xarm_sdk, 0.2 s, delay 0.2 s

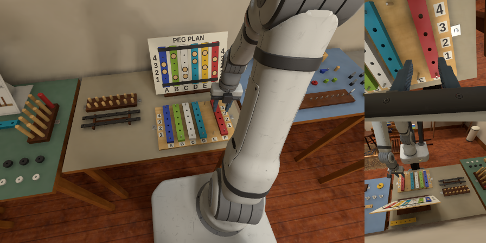R 417 -97 86, -6 4 -100, -18 -98 -2, 40. Base. Camera -7 139 675, 55 -9 -83, -16 -99 0
arm.set_servo_cartesian([417.4, -96.7, 86.1, -178.6, 3.8, -10.6])
arm.set_gripper_position(310)
base.move(0.0, 0.0, 0.0)

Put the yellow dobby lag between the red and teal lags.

arm.set_servo_cartesian([466.7, -136.8, 84.9, -177.4, 8.8, -24.2])
base.move(-0.2, 0.0, 0.0)
